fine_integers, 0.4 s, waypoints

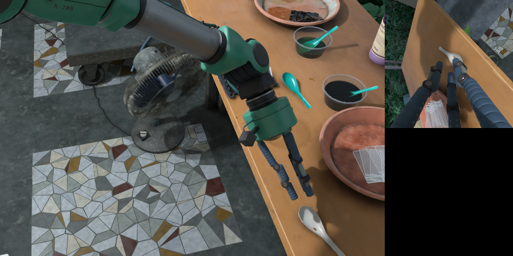R 1046 -59 82, 26 -69 -67, -93 0 -37, 27. Camera 700 -502 841, 16 65 -74, 97 -24 0
104640,-5935,8174,17196,-20098,11072,2667

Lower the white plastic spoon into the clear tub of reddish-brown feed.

107881,-13855,3719,17158,-20135,11174,2665
